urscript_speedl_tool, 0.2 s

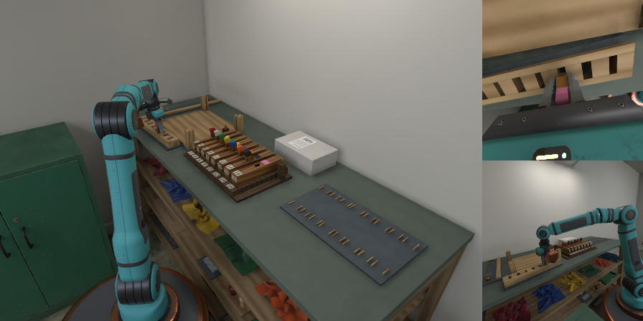R -422 690 1475, 10 99 8, 62 0 -78, 22. Base. Camera 1610, 0 51 86, 100 1 0

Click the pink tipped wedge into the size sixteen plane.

speedl(in_tool([0.020, -0.003, 0.001, -0.02, -0.34, -0.01]), a=5)
rq_move(204)
set_base([0.000, 0.000, 0.00])
